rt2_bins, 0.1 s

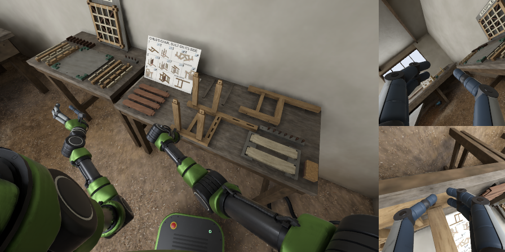R 588 179 828, 61 16 -77, 12 95 30, 18, tips 0 -18 145, 12 17 146, -12 17 147. L 529 684 1044, 62 73 30, 65 -26 -71, 45, tips 0 32 146, 12 -30 146, -12 -31 146. Base. Head 8 55. Camera 105 13 1630, 57 8 -82, 14 -99 0

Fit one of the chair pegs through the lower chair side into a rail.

0 128 128 128 128 128 128 218 128 128 128 128 128 128 128 128 128 128 128 128 128 128 128 164 128 128 128 128 128 128 128 128 128 128 128 128 128 128
